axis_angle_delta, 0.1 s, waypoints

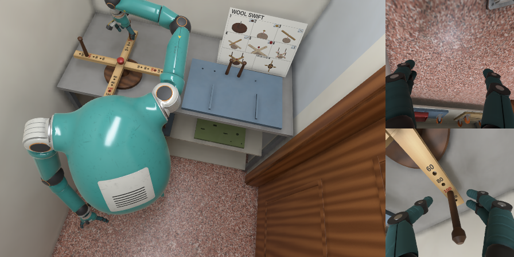R 587 -169 958, 21 -15 -97, 85 52 10, 65, tips 0 -42 145, 12 40 146, -12 40 146. L -166 299 233, -27 -2 -96, -18 -98 7, 126, tips 0 75 145, 12 -74 147, -12 -74 147. Base. Camera -404 -72 1873, 37 -24 -90, -33 -94 11

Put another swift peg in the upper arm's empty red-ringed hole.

right position: -3.4 0.8 1.4; rotation: 0.93 -0.20 -0.31 0.7; gripper: 6.7; thumb: 0.0 -0.1 0.0; index: 0.0 0.1 0.0; middle: 0.0 0.1 0.0
left position: 0.0 0.0 0.0
base: 0.0 0.0 0.0
